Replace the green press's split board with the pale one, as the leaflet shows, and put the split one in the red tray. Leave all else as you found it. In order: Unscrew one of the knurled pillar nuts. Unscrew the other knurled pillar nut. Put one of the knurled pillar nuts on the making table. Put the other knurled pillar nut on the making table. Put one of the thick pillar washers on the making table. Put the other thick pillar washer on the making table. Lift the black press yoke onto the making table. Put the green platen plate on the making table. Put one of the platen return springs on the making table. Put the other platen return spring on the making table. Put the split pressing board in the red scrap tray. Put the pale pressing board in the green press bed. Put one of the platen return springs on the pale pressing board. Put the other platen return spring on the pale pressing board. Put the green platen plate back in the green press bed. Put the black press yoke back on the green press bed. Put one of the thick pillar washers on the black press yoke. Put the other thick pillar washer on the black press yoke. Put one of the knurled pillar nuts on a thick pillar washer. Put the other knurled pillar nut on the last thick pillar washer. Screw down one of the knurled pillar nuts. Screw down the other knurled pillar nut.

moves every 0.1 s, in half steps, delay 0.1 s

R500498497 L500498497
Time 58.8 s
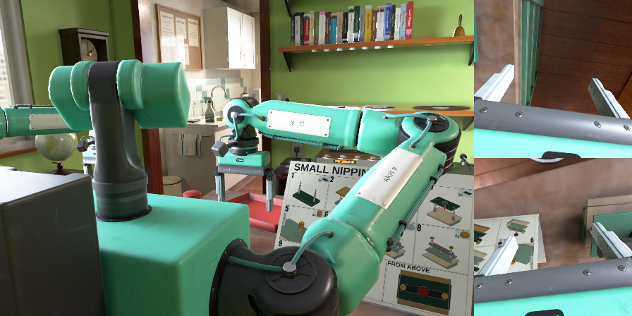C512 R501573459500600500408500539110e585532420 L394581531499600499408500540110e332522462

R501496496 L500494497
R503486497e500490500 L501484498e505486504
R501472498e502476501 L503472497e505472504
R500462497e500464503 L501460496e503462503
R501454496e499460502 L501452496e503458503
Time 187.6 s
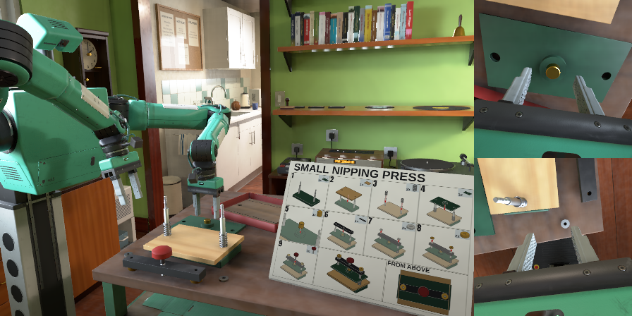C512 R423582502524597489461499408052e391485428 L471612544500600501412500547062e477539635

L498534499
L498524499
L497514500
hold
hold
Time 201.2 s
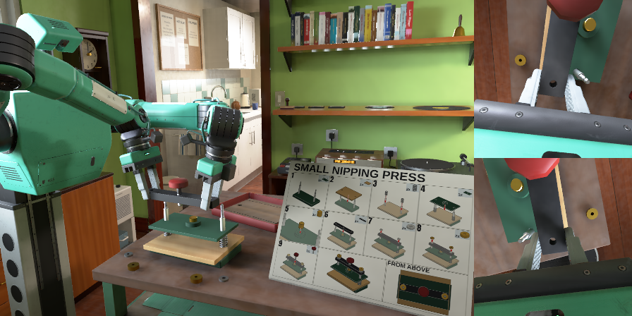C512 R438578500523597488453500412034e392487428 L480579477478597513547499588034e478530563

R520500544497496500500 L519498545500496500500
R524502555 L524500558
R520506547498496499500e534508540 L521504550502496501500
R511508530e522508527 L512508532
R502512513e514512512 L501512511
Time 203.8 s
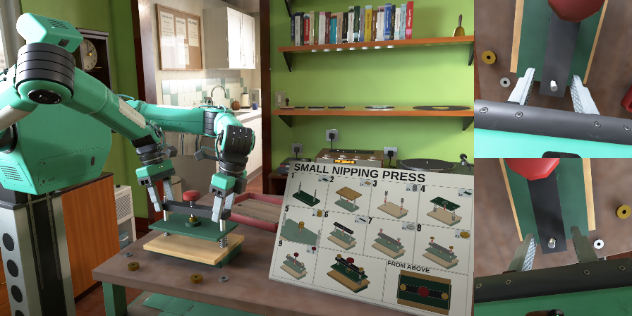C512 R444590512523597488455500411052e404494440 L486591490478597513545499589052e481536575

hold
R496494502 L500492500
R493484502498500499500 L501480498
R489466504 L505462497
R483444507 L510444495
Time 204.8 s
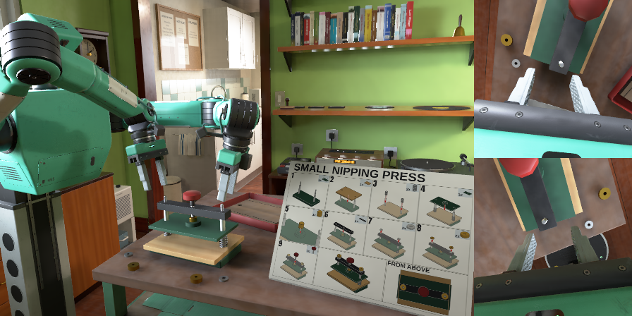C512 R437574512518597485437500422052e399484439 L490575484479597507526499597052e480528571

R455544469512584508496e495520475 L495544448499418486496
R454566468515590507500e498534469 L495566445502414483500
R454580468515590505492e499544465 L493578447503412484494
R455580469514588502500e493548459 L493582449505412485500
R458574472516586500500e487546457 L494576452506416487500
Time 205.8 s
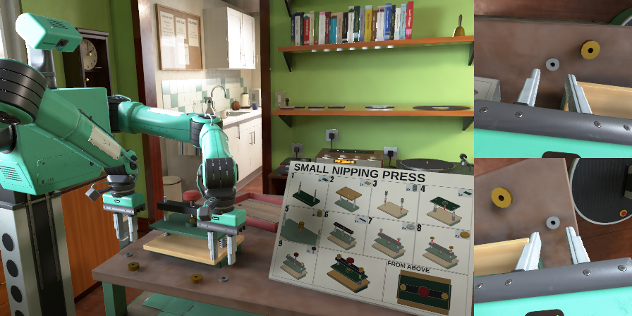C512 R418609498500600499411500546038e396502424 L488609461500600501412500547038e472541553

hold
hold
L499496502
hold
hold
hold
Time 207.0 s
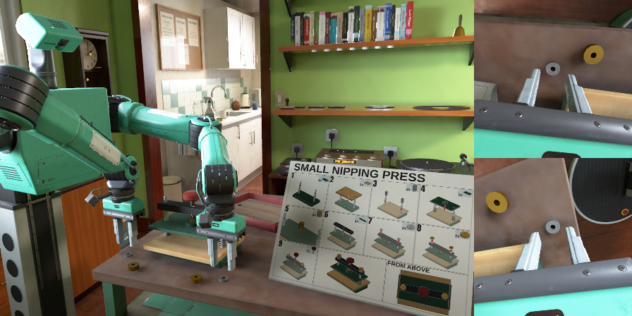C512 R418611498500600499412500547038e396505423 L488612461501600501412500547038e471542551

R499518502e506510502 L500516503
R500528500e509516505 L497528503
R500534500 L497534503
R497530500 L499530502
R497520500 L499520502
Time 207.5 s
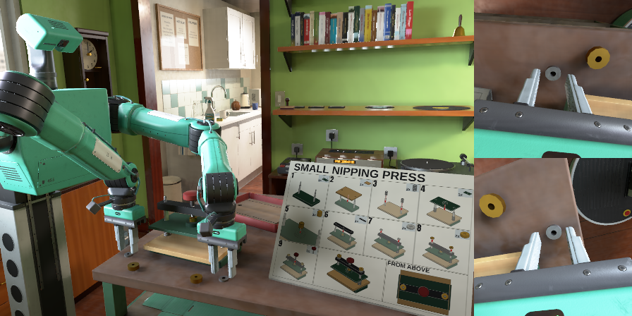C512 R418618497500600499412500547038e399510425 L488619461501600501412500547038e470546550

hold
hold
R499500502
R499500502500500500482 L499500502500500500481
hold
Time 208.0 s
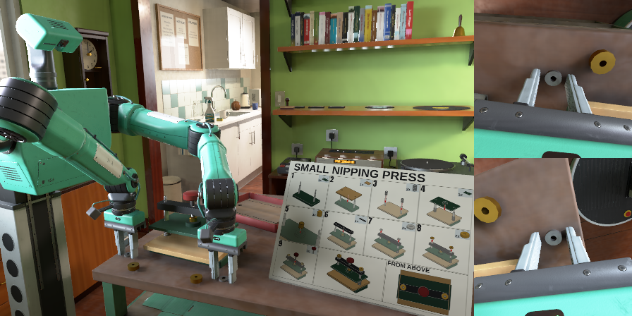C512 R418620497500600499412500547038e399510425 L488620461501600501412500547038e470547550

hold
hold
hold
R500500500498502499495
hold
hold
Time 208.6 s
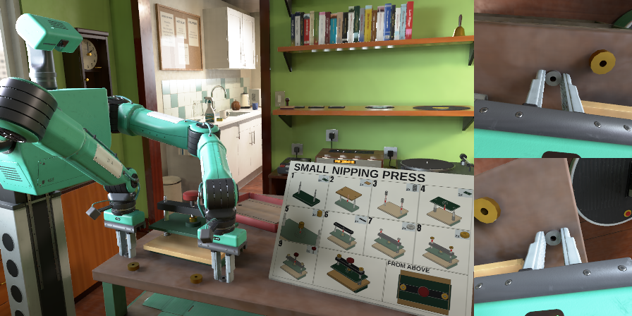C512 R418620497500600499412500547023e399511424 L488620461501600501412500547023e470547550

R502488501 L499488502
R502470501 L497470503
R499446504 L496444505
R503424508e481450497 L496422510
R517410517e485444505 L499408526
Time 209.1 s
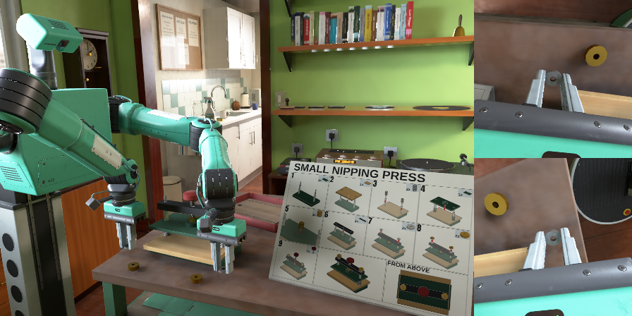C512 R419609498500600499412501547023e396503424 L488610462501600501412500547023e472541553

R532404525e488446511 L500402543
R543400532e493450518 L501398554
R550396538e497454521 L502394562
R554408541500498500500e508468528 L501406569
R560430544e520482535 L501426575
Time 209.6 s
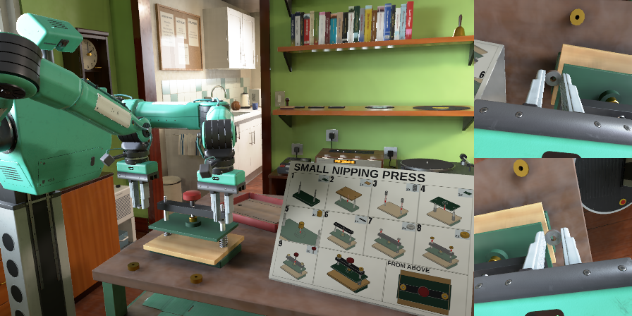C512 R429584505500600499412501547023e394491428 L488585474501600501412501547023e478529565

R566462546e533498544 L502460581502498501500
R564492545e542514547 L503490579
R548508533e534518534 L502506559
R527510521e521514521 L500508537
R509506508 L496506517
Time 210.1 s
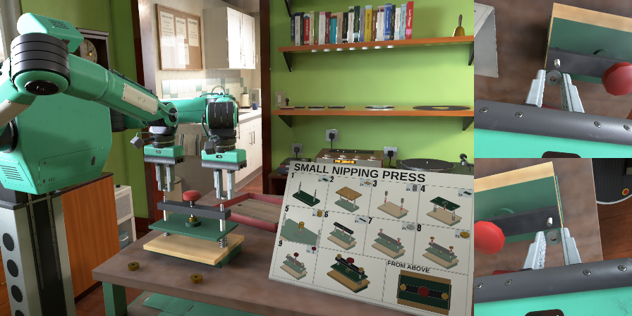C512 R445578516499600499411500547023e402490440 L490579493500600501411500546023e483525584

R500502500501500498500
hold
hold
R497498500
hold
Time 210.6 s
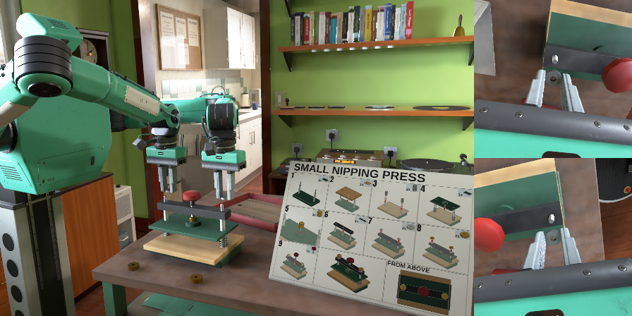C512 R446579517500600499411501547023e403491441 L489579494500600501411500546023e483525587

hold
R494498500
hold
R496498499
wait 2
R494498492 L494498492
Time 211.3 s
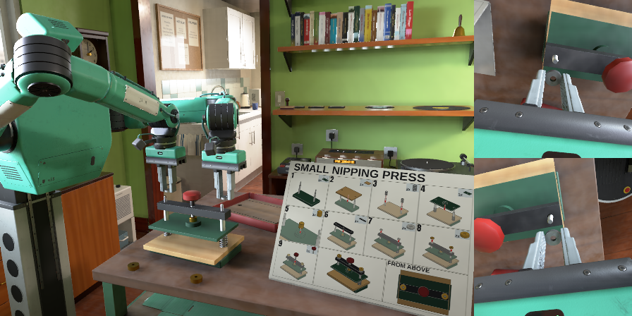C512 R446579517500600499411501547023e403491440 L489579495500600501411500546023e483525587

R489498485 L489498482
R487502478 L486502477
R487504478 L486504480
R491508487 L492508488
R495512496 L495512496
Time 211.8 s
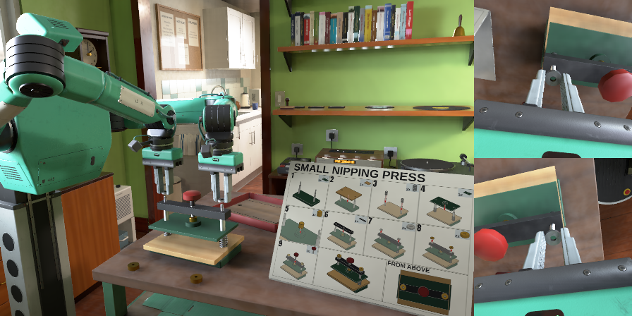C512 R444580513500600499412501547023e401491437 L487580490500600501411500546023e483526583

R497516500 L497516500
R497518500 L499518502
R497518500e506508505 L497518500
R497514500 L497512500
L497506500
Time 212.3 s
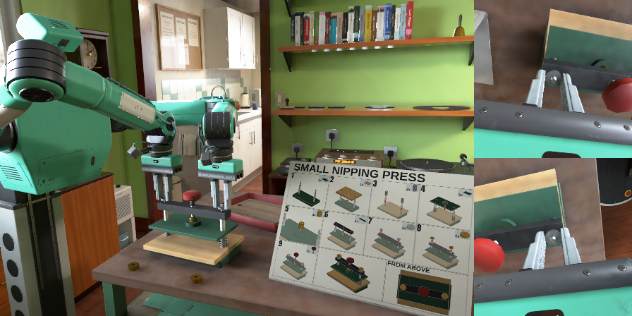C512 R443585512500600499411500547023e402493437 L487585490500600501411500546023e483529582

R497500500
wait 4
L496498499
hold
hold
hold
R497498500500500500513 L496498499498500499513
hold
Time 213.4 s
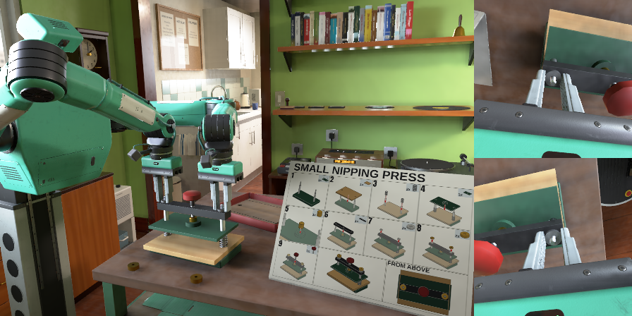C512 R443585512500600499411501547023e402493437 L487586490500600501411500546023e483529582

hold
hold
R497494500 L497492500
R497482500 L499482502
R497464497 L497464500
R495448496 L495448496
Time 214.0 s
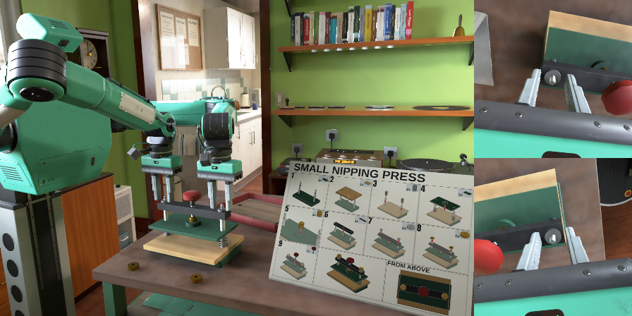C512 R443584512500600499411500547036e402492437 L487584490501600501411500546036e483528582

R491446487500500500503 L489446485500500500503
R482460466500498500500e466482468 L481458467500498500500
R473490445500496500506e461494456 L472490450500496500506
R465526430500494500500e462516443 L467528440502494501500
R465556427500494500500e466532442 L466558436500494500500
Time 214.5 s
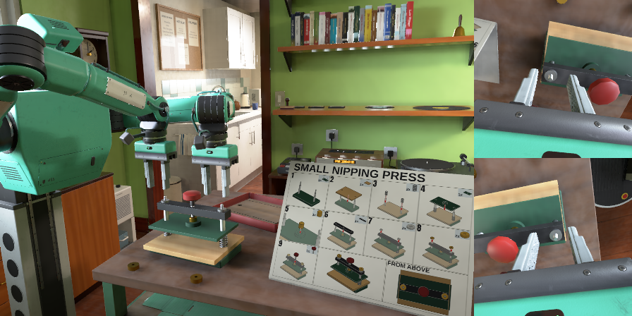C512 R440574505500600499411501545044e394487430 L483574483501600500411500545044e481523576

R467576432500494500500e474542448 L469576438500496500500
R467582434e474546451 L469582444500496500500
R467580434500496500500e471546454 L466582444498494499500
R470578440500494500503e473546458 L471578448498494499503
R475574452e484546470 L477574459
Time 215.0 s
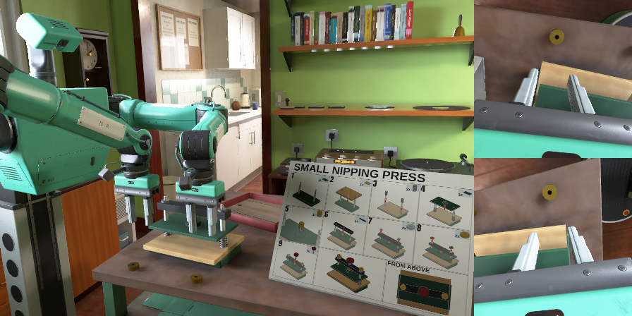C512 R431594485500600500409500541044e385498415 L475595466500600501408500540044e476534558

R484564470497498500500e496538483 L485566474498498499500
R492546488e505530494 L492548491
R498526499e505518497 L497526500
R499510502500500500500e504508501
L497500503
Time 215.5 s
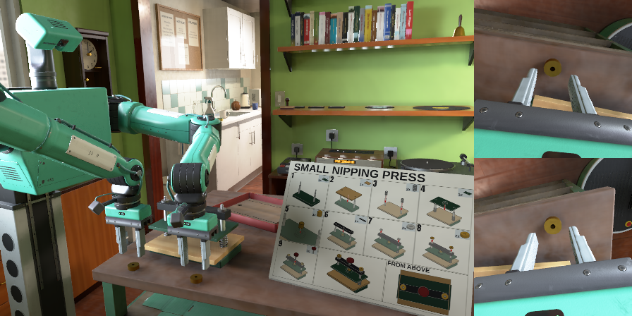C512 R428609477500600499408501538047e383507411 L471611459501600501408500538047e471542551

hold
hold
hold
L500498503
R502498504 L502498504
hold
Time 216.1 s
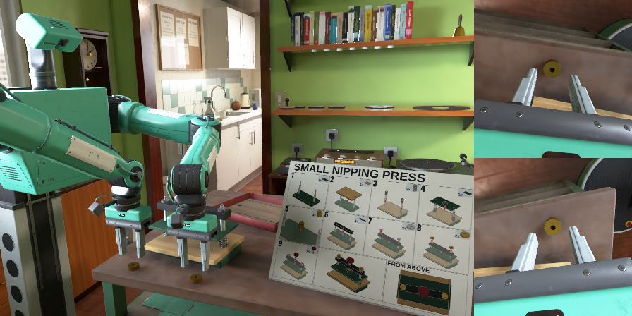C512 R428609477500600499408500538047e383506411 L471611459501600501408500539047e471542551

hold
hold
R499508502 L500506503
R497518500 L500516503
R497528500 L499526502
R497534500 L499532502
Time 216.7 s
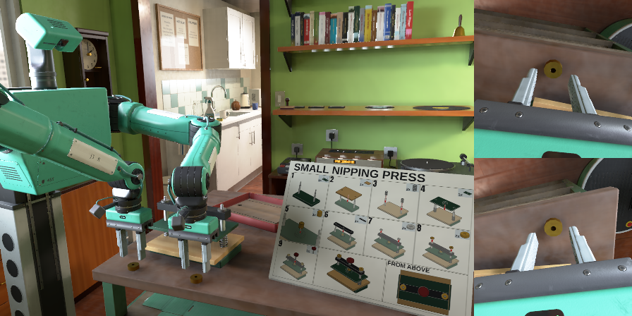C512 R428612477500600499408500538047e384508411 L472613460501600501408500538047e471543551

R497530500 L499530502
R499520502 L499518502
L499506502
R499500502
hold
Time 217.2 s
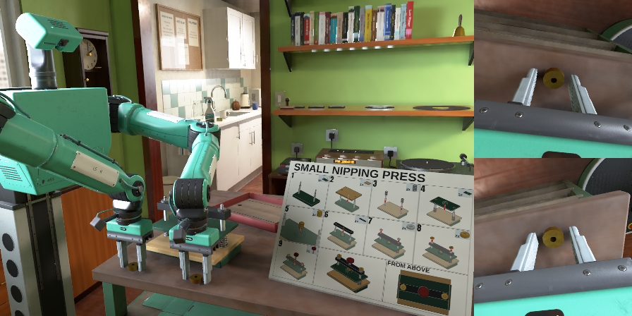C512 R428618477500600499408500539047e386513411 L472619459501600501408500538047e470546550

R499498502500500500478 L497498503500500500478
hold
hold
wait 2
R499498502500500500496 L500498503500500500494
hold
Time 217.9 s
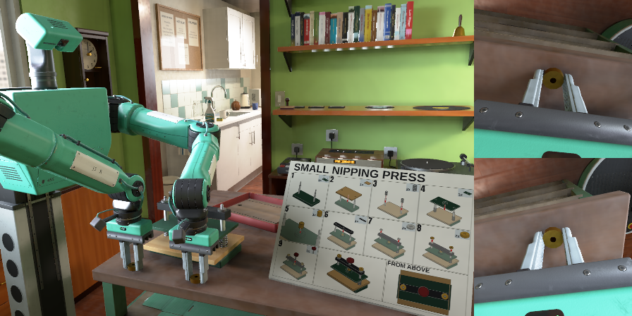C512 R428618477500600499408500539027e385513411 L472619459501600501408500538029e470546550

L499498502
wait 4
L496498502
hold
hold
hold
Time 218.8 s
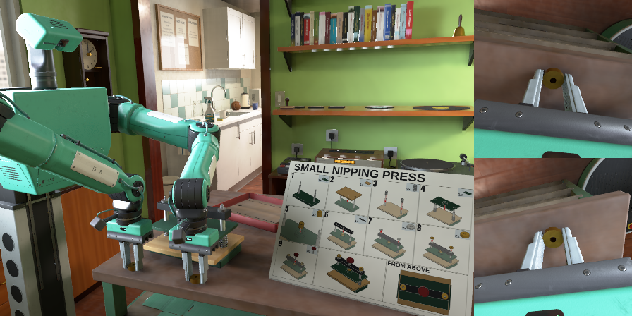C512 R428618477500600500408500539027e385513411 L471619459501600501408500538029e470546550

R499484504 L499484502
R499468504 L499468502
R499444504498496499500e489464501 L499444504500496500500
R501428508500490500500e486456501 L501426508500486500500
R504424522500472500500e493458508 L504424517500464500500
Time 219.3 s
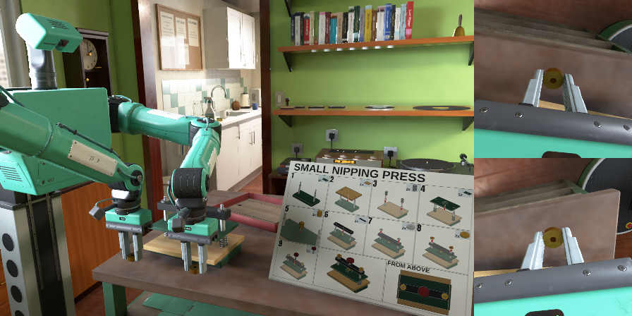C512 R428607478500600499406501535027e383505411 L471609460501600501406500534029e472541552

R508430533499452502500 L507430525498440499500
R513432543499434502500 L508432533498420499500
R515432553500422500500 L511430539500406500500
R514426554500420500500e517474526 L510426540500400500500
R512420553500420500500e516468530 L509422539500400500500
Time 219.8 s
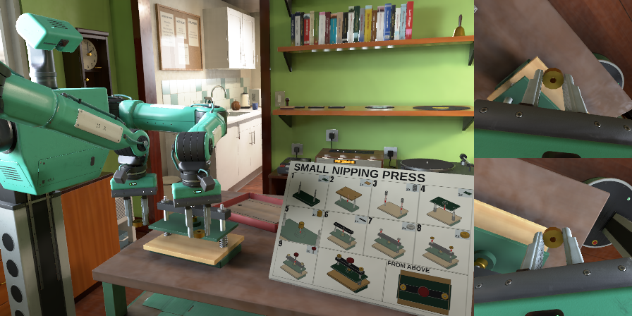C512 R431588489500600499404500473027e386496417 L474589468501600501409501458029e477531561

R512426553500418500500e519478527 L509428539500400500500
R514438554500418500500e523490525 L510438540500398500500
R515462553500422500500e530502529 L512460542501404498500
R515484556500428500500e538512533 L513480543501412498500
R517502560500446500500e544516541 L514496551500434500500
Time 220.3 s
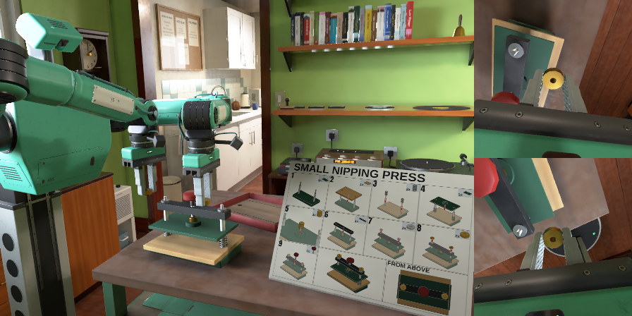C512 R435575502500600499443499418027e391493423 L477576478501600501471501404029e480525569

R516512561500468500500 L514508557500460500500
R512514550500486500500 L512512550500480500500
R507510535 L508510533
R501506517 L503504515
R497500503501500498500
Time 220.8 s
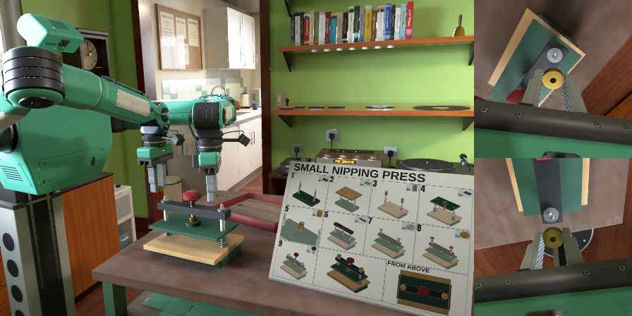C512 R439578516500600499462499408027e402496434 L481578490500600501498501400029e483526582

R497498497
hold
hold
hold
hold
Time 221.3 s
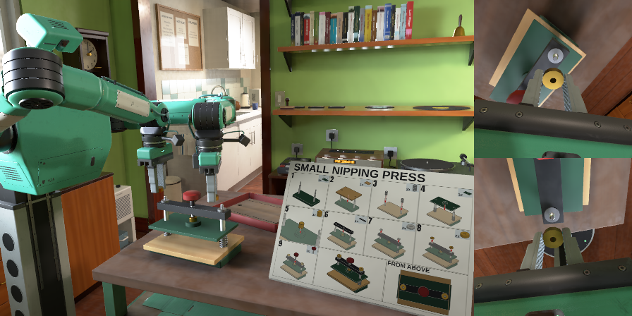C512 R439578515500600500462500408027e401496434 L481578490500600501498501400029e483526582

R496500499
hold
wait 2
R503498497 L504498501
R511498494 L513500500
R519498490 L521500500
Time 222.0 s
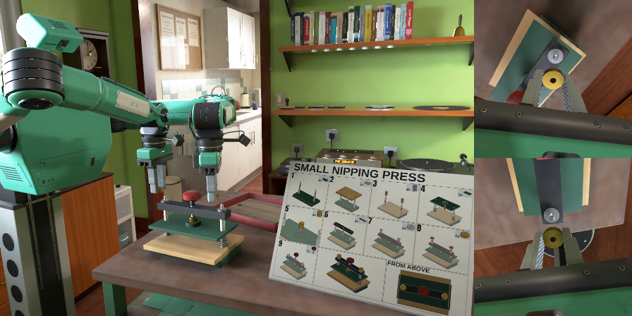C512 R439578515500600500462500407027e401497434 L481578490500600501497501400029e483526582

R523500488 L524502500
R516504490498500499500 L516506500
R507508495 L507508501
R498510499e503504503 L499510502
R497510500e503504503 L496512502
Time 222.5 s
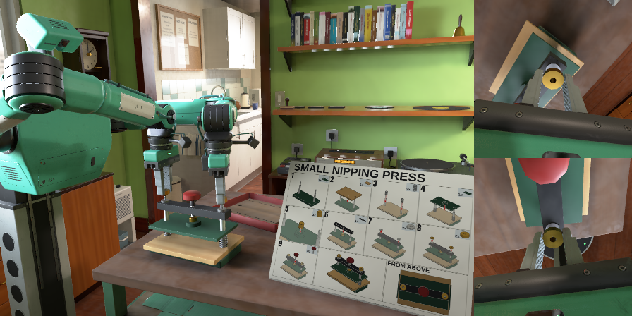C512 R444579512500600499462499408027e402498433 L487580490500600501497501400029e483527582

R497510500e504508501 L497510500
R497508500 L498508499
R497504500 L497504500
hold
hold
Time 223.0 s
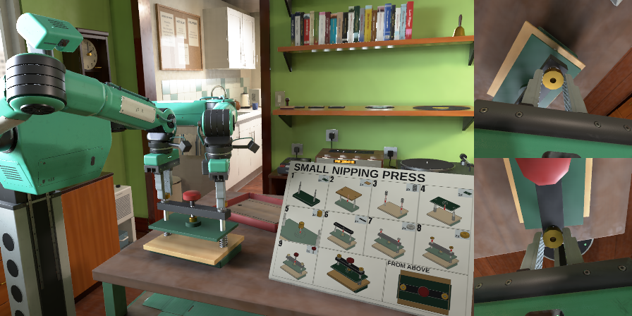C512 R444582512500600499462499408027e402499434 L487583490500600501497501400029e483528582

R497500500500550500500 L497498500500550500500
R496500502500600500500e499482510 L500498500500600500500
R496500502501614498500e498474514 L500498500500614500500e498496496
R497500503501614498500e498474514 L498498499500614500500
R497500503503616500500 L498498499500616500500
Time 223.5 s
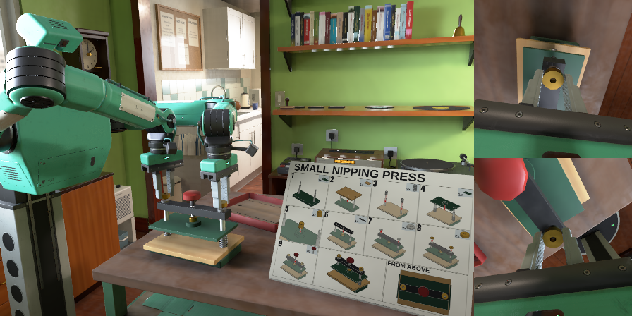C512 R444582512500600499411500455027e402493436 L487583490500600501433501426029e483528583

R497500503503616500500e498474514 L498498499502618501500
R497500503501616498500 L498498499502618501500
R499500504501616498500e497470521 L497498497499616502500
R499500504501618498500 L497498497499618502500
R499500504501618498500e496466526 L497498497500618503500
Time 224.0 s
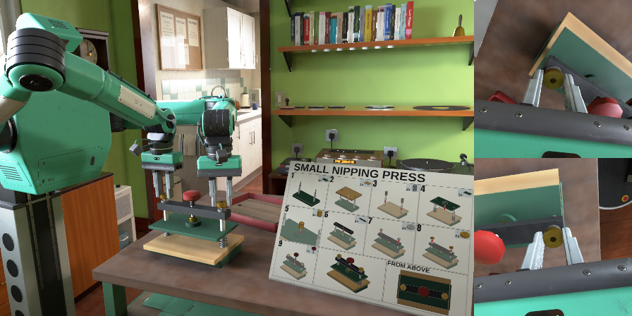C512 R444582512500600499414500551027e401486440 L487583490501600501401501517029e483528582

R500500503501616498500e495462530 L497498497500616503500
R500500503501618498500 L496498499500618503500
R500498503501616498500e494464534 L496498499502616501500
R500500503501600498511 L496498499502602501510
R500500503500516497500 L496498499499518502509
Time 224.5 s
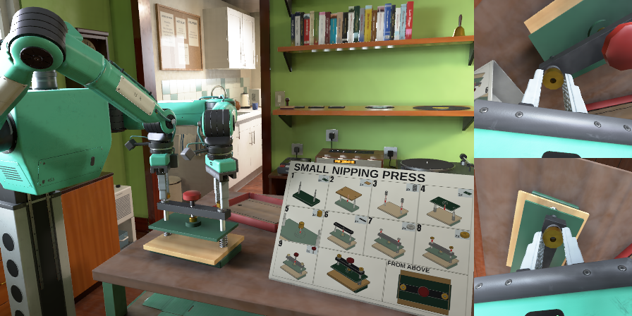C512 R443582512499600499509501600027e399476449 L487583490501600501472499596029e483528582

R500498500500430497500e507526477 L497498500500430500500
R497498497500392500500 L498498499500390500500
R497498497500384500500e509544465 L497498497500384500500
R497500500500382500500 L497498500498382499500
R497498500498384499500e508542472 L496498502498384499500
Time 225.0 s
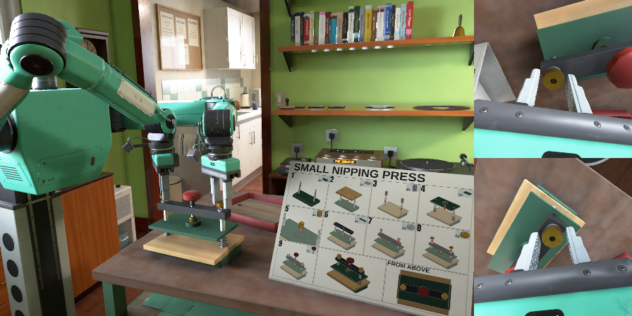C512 R444582512500600500448500585038e400484442 L487583490500600501421500561038e483528582

R497498500497384500500 L496498502498384499500
R497500500497382500500e507538480 L497498500501382498500e500496494
R498500499500384500500 L497498500500384500500
R497498500500384500500e504534483 L497498500498384499500
R497500500499382502500 L497498500500382497500
